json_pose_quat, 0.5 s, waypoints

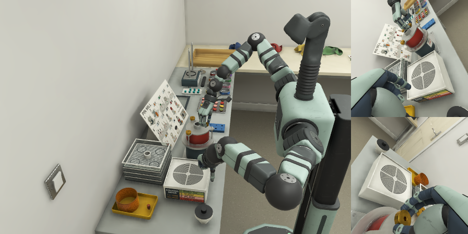R 442 -204 244, 0 -1 -100, 49 87 -1, 20, tips 13 22 104, 20 54 105, 5 55 105, -9 35 48. L 389 197 294, 0 0 -100, -49 87 0, 41, tips 13 -2 104, 12 -76 106, 5 -37 63, -8 -34 56. Base. Camera 303 1048 1118, 19 -81 -55, -98 -20 -5
{"right": {"position": [0.442, -0.204, 0.244], "rotation": [0.000, -0.255, -0.967, 0.004], "gripper": 0.020, "thumb": [0.013, 0.022, 0.104], "index": [0.020, 0.054, 0.105], "middle": [0.005, 0.055, 0.105], "ring": [-0.009, 0.035, 0.048]}, "left": {"position": [0.389, 0.197, 0.294], "rotation": [0.000, 0.253, -0.968, 0.000], "gripper": 0.041, "thumb": [0.013, -0.002, 0.104], "index": [0.012, -0.076, 0.106], "middle": [0.005, -0.037, 0.063], "ring": [-0.008, -0.034, 0.056]}, "base": [0.000, 0.000, 0.000]}

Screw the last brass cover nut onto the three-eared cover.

{"right": {"position": [0.426, -0.221, 0.247], "rotation": [0.000, 0.251, -0.968, 0.000], "gripper": 0.005, "thumb": [0.015, 0.041, 0.098], "index": [0.019, 0.046, 0.103], "middle": [0.005, 0.046, 0.101], "ring": [-0.009, 0.036, 0.047]}, "left": {"index": [0.013, -0.075, 0.106], "ring": [-0.008, -0.034, 0.055]}}
